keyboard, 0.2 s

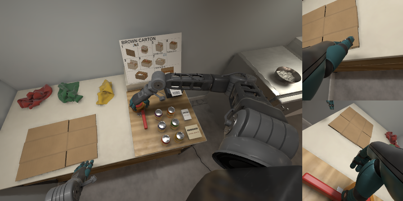R -61 639 338, 1 100 0, -97 1 -25, 54, tips 15 13 124, 21 81 125, 4 82 125, -12 82 122. L -282 696 -29, 22 94 -25, 61 -34 -71, 28, tips 55 -104 74, 26 -141 100, 5 -153 102, -17 -145 97. Base. Head -56 59. Camera 1602, 0 86 52, 100 0 0

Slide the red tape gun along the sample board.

B 0 1 -0.8
